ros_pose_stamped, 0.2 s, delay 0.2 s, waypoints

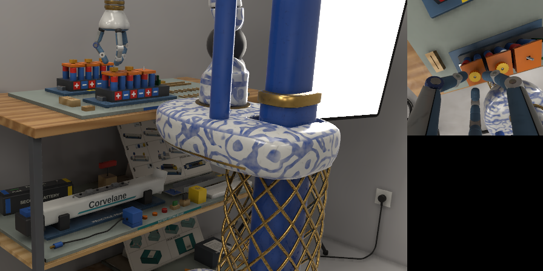R 382 145 1006, 0 0 -100, -75 -66 0, 32, tips 0 -24 147, 21 11 146, -21 12 147. Base. Camera -907 1133 1186, 65 -72 -24, -73 -68 5
pose: {position: {x: 0.3821, y: 0.1455, z: 1.0062}, orientation: {x: 0.910, y: -0.414, z: 0.002, w: 0.001}}
gripper: {position: 0.0322}
thumb: {thumb_x: 0.0000, thumb_y: -0.0243, thumb_z: 0.1466}
index: {index_x: 0.0209, index_y: 0.0114, index_z: 0.1463}
middle: {middle_x: -0.0207, middle_y: 0.0124, middle_z: 0.1467}
base: {forward: 0.0000, left: 0.0000, turn_left: 0.000}

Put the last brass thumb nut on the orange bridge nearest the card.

pose: {position: {x: 0.4342, y: 0.0406, z: 1.0046}, orientation: {x: 0.997, y: -0.076, z: -0.002, w: 0.002}}
gripper: {position: 0.0384}
thumb: {thumb_x: 0.0000, thumb_y: -0.0270, thumb_z: 0.1466}
index: {index_x: 0.0240, index_y: 0.0132, index_z: 0.1463}
middle: {middle_x: -0.0235, middle_y: 0.0134, middle_z: 0.1467}
base: {forward: 0.0000, left: 0.0001, turn_left: 0.000}
